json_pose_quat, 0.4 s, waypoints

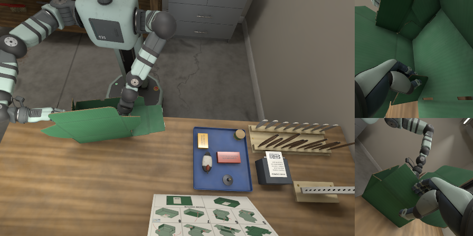R 581 -102 943, -10 43 -90, -21 87 44, 57, tips 12 4 105, 18 74 105, 3 75 105, -11 75 102. L 557 129 858, 13 14 -98, -71 70 1, 0, tips 14 -34 102, 17 -43 105, 2 -41 103, -10 -39 101. Base. Camera 857 368 1687, -41 3 -91, -9 99 7
{"right": {"position": [0.581, -0.102, 0.943], "rotation": [0.023, 0.116, -0.967, -0.226], "gripper": 0.057, "thumb": [0.012, 0.004, 0.105], "index": [0.018, 0.074, 0.105], "middle": [0.003, 0.075, 0.105], "ring": [-0.011, 0.075, 0.102]}, "left": {"position": [0.557, 0.129, 0.858], "rotation": [0.087, -0.384, 0.918, 0.041], "gripper": 0.000, "thumb": [0.014, -0.034, 0.102], "index": [0.017, -0.043, 0.105], "middle": [0.002, -0.041, 0.103], "ring": [-0.010, -0.039, 0.101]}, "base": [0.000, 0.000, 0.000]}

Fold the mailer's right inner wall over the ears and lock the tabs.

{"right": {"position": [0.573, -0.065, 0.920], "rotation": [-0.028, 0.124, -0.987, -0.094], "gripper": 0.059, "thumb": [0.013, 0.005, 0.104], "index": [0.018, 0.077, 0.105]}, "left": {"position": [0.558, 0.130, 0.860], "rotation": [0.076, -0.383, 0.919, 0.056], "thumb": [0.017, -0.064, 0.083], "index": [0.015, -0.021, 0.092], "middle": [0.004, -0.035, 0.099], "ring": [-0.009, -0.035, 0.099]}}
